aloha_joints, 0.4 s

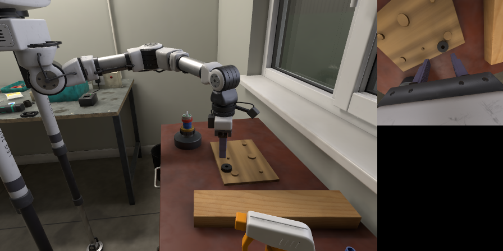R joints -21 96 95 84 84 85 -46, 787 -211 82, 2 0 -100, -28 -96 0, 51. Torso joints 613. Base. Camera 616 -787 450, 10 90 -43, 99 -13 -3
[-0.360, 1.680, 1.663, 1.464, 1.465, 1.479, -0.807, 0.46, 0.613, 0.000, 0.000, 0.000]

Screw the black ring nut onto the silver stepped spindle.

[-0.296, 1.642, 1.687, 1.377, 1.474, 1.465, -0.774, 0.46, 0.613, 0.000, 0.000, 0.000]
